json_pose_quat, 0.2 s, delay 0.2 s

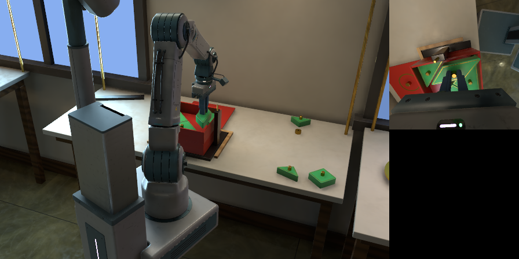R 477 188 174, 0 0 -100, -98 -19 0, 13. Base. Camera -669 -735 939, 66 56 -50, 65 -76 0
{"arm": {"position": [0.477, 0.188, 0.174], "rotation": [0.001, 0.771, -0.636, -0.002], "gripper": 0.013}, "base": [0.000, 0.000, 0.000]}

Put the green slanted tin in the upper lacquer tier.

{"arm": {"position": [0.477, 0.187, 0.164], "gripper": 0.000}}
